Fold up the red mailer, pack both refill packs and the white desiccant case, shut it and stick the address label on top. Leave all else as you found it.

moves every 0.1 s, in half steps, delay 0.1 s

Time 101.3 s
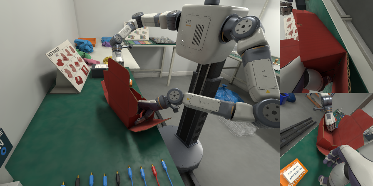C531 R467599474499599483534485407032t515523625i521570625m504570625r488571622l472573609e494526564 L501617380442562448562493422000t515459623i521447625m502449625r488450621l474451608e614573346

R442514457466466493500 Lm503511494l501500500
R466512465463472490500
R475508471465476489500e481556449
R486508481478486493500e491542467 Lt506463479i499521490m502512493l499500500
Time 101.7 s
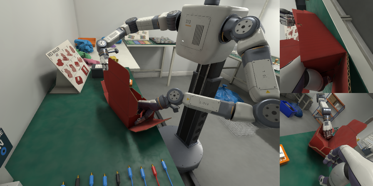C531 R457601466507593465550466420032t515523625i521570625m504570625r488571622l472573609e488533555 L501617380442562448562493422000t515459623i520447625m503448625r488450621l475450608e614573346

R494504491491494496500
hold
hold
R500502498 L499512494
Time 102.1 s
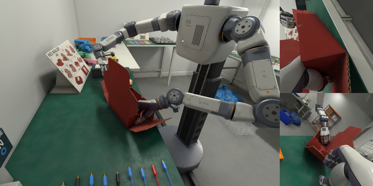C531 R456601463513589456554457428032t515523625i521570625m504570625r488571622l472573609e487538550 L501617380442563448562493422000t514459623i520447625m501449625r488450621l473450608e614573346

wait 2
R497504497
R497504495
R497504495
hold
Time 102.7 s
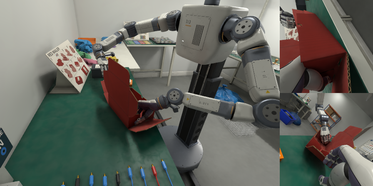C531 R455602463513589456554457428032t515523625i521570625m504570625r488571622l472573609e487539550 L501617380442563448562493422000t514459623i520447625m501449625r488450621l474450608e614573346

hold
hold
R506502480487496499500
R516502462474494495500e507542484
R532492440472494494500e513558483 Lt505464479i499521489r501506497
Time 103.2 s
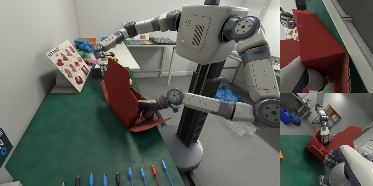C531 R456602461514587453554453430031t515523625i521570625m504569625r488571622l472573609e487542548 L501617380442562448562493422000t514459623i520447625m501449625r488450621l474450608e614573346

R543482427476494493500e517562482
R551480415480494494500m500503501e515562476
R551488417480496494500e516564470
R548502422485496495500m500501501e517558468
